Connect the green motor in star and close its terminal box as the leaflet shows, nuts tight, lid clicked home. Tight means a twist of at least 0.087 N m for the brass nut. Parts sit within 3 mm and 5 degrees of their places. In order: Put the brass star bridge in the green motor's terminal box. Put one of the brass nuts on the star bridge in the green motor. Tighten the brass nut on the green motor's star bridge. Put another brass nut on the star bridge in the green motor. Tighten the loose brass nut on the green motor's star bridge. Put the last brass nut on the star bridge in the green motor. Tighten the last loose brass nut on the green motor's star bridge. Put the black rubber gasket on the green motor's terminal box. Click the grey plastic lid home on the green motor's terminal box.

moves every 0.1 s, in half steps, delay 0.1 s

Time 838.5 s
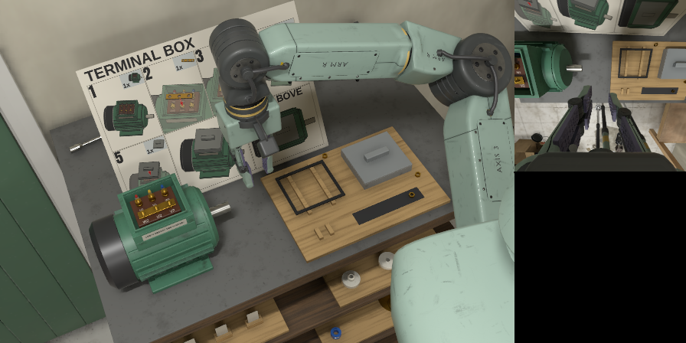C551 R489699411501600501592499540028e574669427

R597540521499500498500
R594540520
R594540520e607528482
R594540520e610514466
R593540519498500501500e605522462
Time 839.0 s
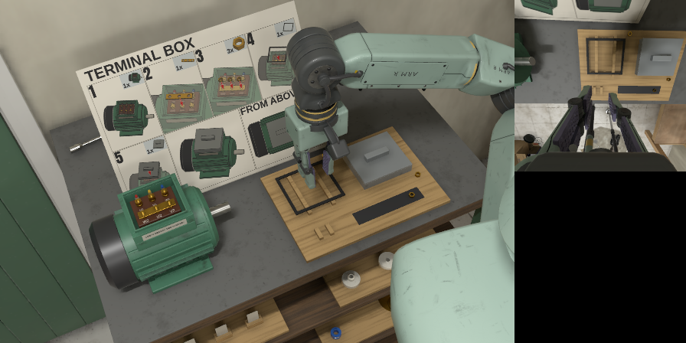C551 R515710417501600501592499540028e602678424

R593540519e604518450
R594540520e595516444
R596540519e594510433
R593540519e588514430
R585536517e575508429
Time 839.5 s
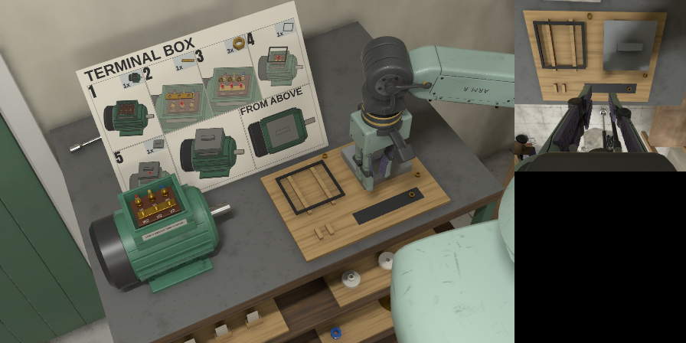C551 R542722422500600501592500540028e629683408

R572536516e559510438
R551538511e538514460
R526538506
R509530503
R503522501500498500500
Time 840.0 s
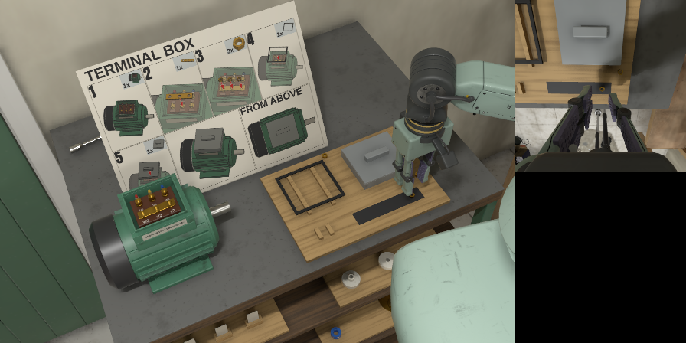C551 R554731425500600500592500540028e639688398

hold
R500502500
hold
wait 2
R500510500500502500487
R501520502
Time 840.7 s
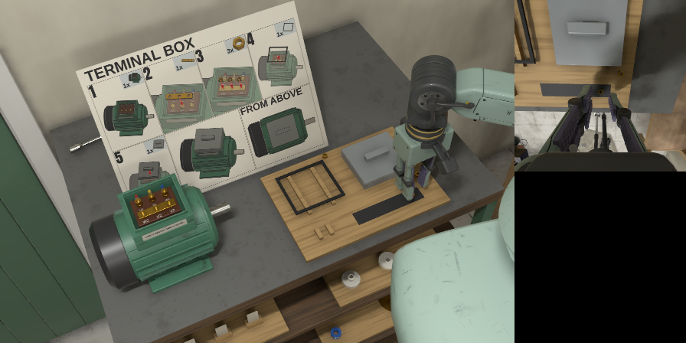C551 R554734425500600500591500540026e639689399

R501526502500502500500
R500526500
R500520500500502500500
R500516500
hold
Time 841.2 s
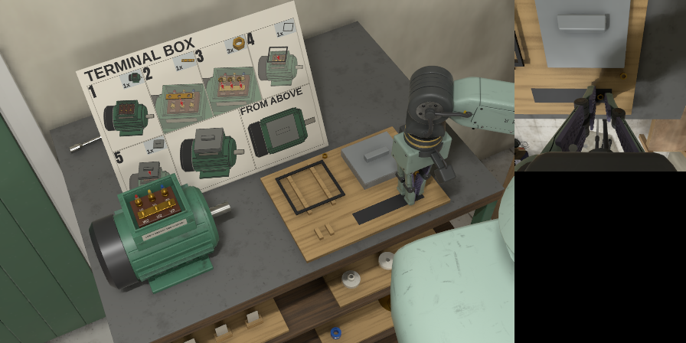C551 R554739425500600500592500539015e640692399

hold
R500500500
R500500500500500500492
hold
R500500500
hold
